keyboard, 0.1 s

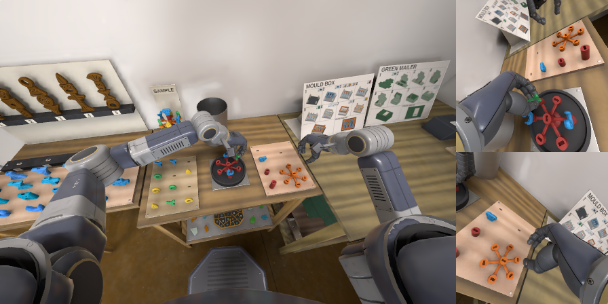R 304 481 359, 0 100 0, -18 0 98, 33, tips 14 23 125, 24 70 126, 7 71 125, -10 40 66, -22 39 60. L 36 512 386, 0 100 -1, -83 0 -55, 4, tips 15 -38 124, 23 -58 125, 6 -56 125, -10 -43 56, -22 -41 51. Base. Head -3 52. Camera 594, 0 79 62, 100 0 0

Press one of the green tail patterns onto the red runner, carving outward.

R> x1 L> x4
